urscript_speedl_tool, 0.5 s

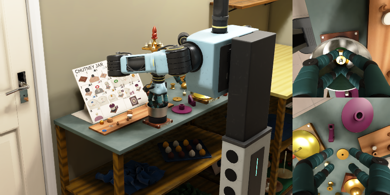R 189 758 2196, 0 100 0, -91 0 -41, 30, tips 18 -23 131, 19 23 131, -19 23 131, -19 -23 131. L 50 810 1944, -1 100 0, -64 0 77, 6, tips 20 10 132, 19 -12 132, -19 -6 130, -19 6 130. Base. Camera 887, 0 36 93, 100 1 0

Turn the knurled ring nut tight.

speedl(in_tool([0.000, 0.000, 0.000, 0.00, 0.00, 0.00]), a=5) # right
rq_move(188) # right
set_thumb([0.000, 0.000, 0.000]) # right
set_index([0.000, 0.000, 0.000]) # right
set_middle([0.000, 0.000, 0.000]) # right
set_ring([0.000, 0.000, 0.000]) # right
speedl(in_tool([0.003, -0.004, 0.001, -0.02, 0.00, 2.22]), a=5) # left
rq_move(255) # left
set_thumb([0.000, 0.000, 0.000]) # left
set_index([0.000, 0.000, 0.000]) # left
set_middle([0.000, 0.000, 0.000]) # left
set_ring([0.000, 0.000, 0.000]) # left
set_base([0.000, 0.000, 0.000])
